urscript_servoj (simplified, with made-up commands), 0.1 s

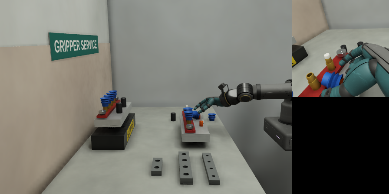R joints -100 79 -90 112 42 28 112, 543 154 104, 83 16 -53, 19 -98 0, 38, tips 13 5 105, 12 74 105, 5 37 63. Torso joints 488. Base. Camera 657 1385 413, 9 -98 -20, -100 -9 -3
servoj([-1.7412, 1.3843, -1.5743, 1.9600, 0.7342, 0.4860, 1.9578])
rq_move(136)
set_thumb([0.013, 0.005, 0.105])
set_index([0.012, 0.074, 0.105])
set_middle([0.005, 0.037, 0.063])
set_torso([0.488])
set_base([0.000, 0.000, 0.0000])

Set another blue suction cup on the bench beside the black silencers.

servoj([-1.7099, 1.4063, -1.5418, 1.9344, 0.7487, 0.4692, 1.9754])
